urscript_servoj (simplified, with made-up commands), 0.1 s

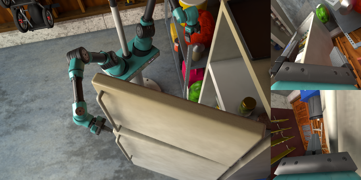R joints 34 14 73 57 56 -88, 596 -599 486, 87 38 -32, -40 92 0, 0. L joints -18 0 115 -25 64 28, 460 277 436, 18 0 -98, -1 100 0, 94. Camera 1133 -679 1742, -43 25 -87, 68 72 -13
right: servoj([0.5999, 0.2483, 1.2794, 0.9916, 0.9750, -1.5349])
right: rq_move(255)
left: servoj([-0.3162, -0.0007, 2.0029, -0.4341, 1.1098, 0.4850])
left: rq_move(1)

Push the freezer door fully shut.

right: servoj([0.5696, 0.2108, 1.3550, 1.0016, 0.9291, -1.5548])
